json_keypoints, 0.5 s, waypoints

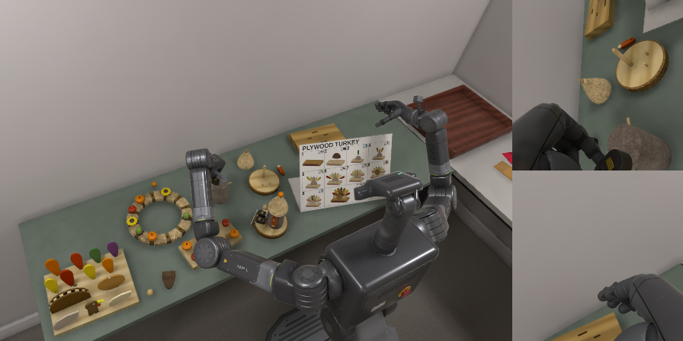R 509 -430 334, 52 63 -57, 77 -64 0, 96, tips 15 -12 123, 21 106 124, 4 106 125, -13 107 122, -28 104 102. L 616 238 172, 15 11 -98, -43 90 4, 7, tips 15 -30 124, 16 -59 126, 6 -45 63, -10 -43 56, -22 -41 51. Base. Camera -297 657 1374, 55 -37 -75, -48 -87 7
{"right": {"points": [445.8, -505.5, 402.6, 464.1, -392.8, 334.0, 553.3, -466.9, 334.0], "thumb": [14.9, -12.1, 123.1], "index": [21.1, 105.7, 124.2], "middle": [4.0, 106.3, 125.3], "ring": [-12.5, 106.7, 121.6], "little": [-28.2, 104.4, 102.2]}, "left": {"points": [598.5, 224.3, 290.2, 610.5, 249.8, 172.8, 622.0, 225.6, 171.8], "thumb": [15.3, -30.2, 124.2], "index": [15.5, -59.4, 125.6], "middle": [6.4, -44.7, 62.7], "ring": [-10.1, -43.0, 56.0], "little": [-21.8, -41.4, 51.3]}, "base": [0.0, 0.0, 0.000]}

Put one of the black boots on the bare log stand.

{"right": {"points": [445.8, -506.2, 402.4, 464.1, -393.4, 333.8, 553.4, -467.5, 333.8], "thumb": [14.9, -12.0, 123.1], "ring": [-12.6, 106.7, 121.6]}, "left": {"points": [577.6, 45.6, 257.0, 599.6, 52.5, 138.8, 598.2, 32.5, 139.1], "thumb": [17.4, -50.5, 117.7], "index": [18.7, -39.4, 117.5], "middle": [6.3, -44.9, 63.3], "ring": [-10.2, -43.3, 55.8], "little": [-21.4, -41.4, 51.3]}, "base": [0.0, 0.1, 0.000]}
